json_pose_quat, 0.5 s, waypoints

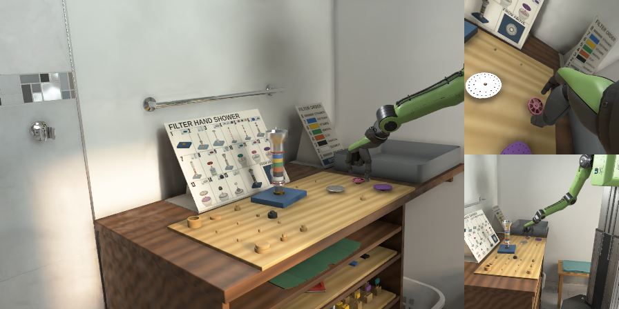R 387 -480 48, 1 -1 -100, 68 -73 1, 37, tips 15 11 124, 15 82 125, 7 44 74, -10 40 66. Base. Camera 471 937 427, 24 -95 -21, -97 -23 -6
{"arm": {"position": [0.387, -0.480, 0.048], "rotation": [0.006, 0.930, 0.367, 0.004], "gripper": 0.037, "thumb": [0.015, 0.011, 0.124], "index": [0.015, 0.082, 0.125], "middle": [0.007, 0.044, 0.074], "ring": [-0.010, 0.040, 0.066]}, "base": [0.000, 0.000, 0.000]}

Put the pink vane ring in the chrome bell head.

{"arm": {"position": [0.387, -0.480, 0.028], "rotation": [0.011, 0.918, 0.397, 0.005]}}
